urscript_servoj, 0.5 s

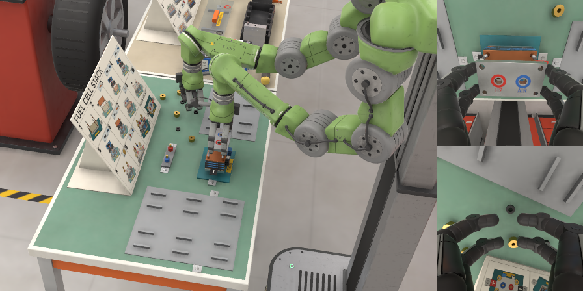R joints 4 15 28 55 139 120 21, 571 -231 33, 0 0 -100, -42 91 0, 22, tips 18 -21 130, 18 17 130, -18 17 130, -18 -17 130. L joints -29 -15 65 58 127 138 -114, 441 -1 107, 0 1 -100, -1 -100 -1, 91, tips 18 55 147, 18 -52 147, -18 -53 147, -18 54 147. Torso joints 823. Base. Camera 298 1325 1296, 8 -73 -67, -99 -15 5
servoj([0.0669, 0.2545, 0.4881, 0.9538, 2.4291, 2.0928, 0.3592]) # right
rq_move(211) # right
set_thumb([0.018, -0.021, 0.130]) # right
set_index([0.018, 0.017, 0.130]) # right
set_middle([-0.018, 0.017, 0.130]) # right
set_ring([-0.018, -0.017, 0.130]) # right
servoj([-0.5081, -0.2602, 1.1311, 1.0057, 2.2245, 2.4010, -1.9850]) # left
rq_move(71) # left
set_thumb([0.018, 0.055, 0.147]) # left
set_index([0.018, -0.052, 0.147]) # left
set_middle([-0.018, -0.053, 0.147]) # left
set_ring([-0.018, 0.054, 0.147]) # left
set_torso([0.823])
set_base([0.000, 0.000, 0.0000])

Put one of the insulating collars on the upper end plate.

servoj([0.0658, 0.2482, 0.4921, 0.9588, 2.4270, 2.0963, 0.3579]) # right
rq_move(209) # right
set_thumb([0.018, -0.020, 0.130]) # right
set_index([0.018, 0.019, 0.130]) # right
set_middle([-0.018, 0.019, 0.131]) # right
set_ring([-0.018, -0.019, 0.130]) # right
servoj([-0.5058, -0.2580, 1.1303, 1.0057, 2.2258, 2.4026, -1.9824]) # left
rq_move(101) # left
set_thumb([0.018, 0.046, 0.147]) # left
set_index([0.018, -0.036, 0.147]) # left
set_middle([-0.018, -0.038, 0.147]) # left
set_ring([-0.018, 0.036, 0.147]) # left
